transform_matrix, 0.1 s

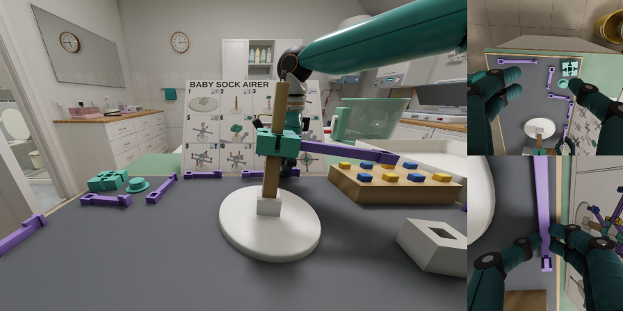R 564 -127 38, 0 0 -100, 100 0 0, 6, tips 0 -12 145, 12 11 146, -12 11 146. L 434 381 309, 0 0 -100, 100 0 0, 55, tips 0 37 145, 12 -36 147, -12 -36 147. Base. Head 0 20. Camera 201 0 210, 94 0 -34, 0 -100 0
right matrix: -0.001 1.000 -0.001 0.564 1.000 0.001 0.000 -0.127 0.000 -0.001 -1.000 0.038; gripper: 0.006; thumb: 0.000 -0.012 0.145; index: 0.012 0.011 0.146; middle: -0.012 0.011 0.146
left matrix: 0.005 1.000 0.001 0.434 1.000 -0.005 0.003 0.381 0.003 0.001 -1.000 0.309; gripper: 0.055; thumb: 0.000 0.037 0.145; index: 0.012 -0.036 0.147; middle: -0.012 -0.036 0.147
base: 0.000 0.000 0.000
head: 0.000 0.351

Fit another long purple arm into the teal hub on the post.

right matrix: 0.016 1.000 0.007 0.559 1.000 -0.016 0.000 -0.108 0.000 0.007 -1.000 0.069; gripper: 0.000; thumb: 0.000 0.011 0.133; index: 0.012 -0.007 0.137; middle: -0.012 -0.006 0.138
left matrix: 0.004 1.000 0.002 0.434 1.000 -0.004 0.003 0.381 0.003 0.002 -1.000 0.309; gripper: 0.056; thumb: 0.000 0.038 0.145
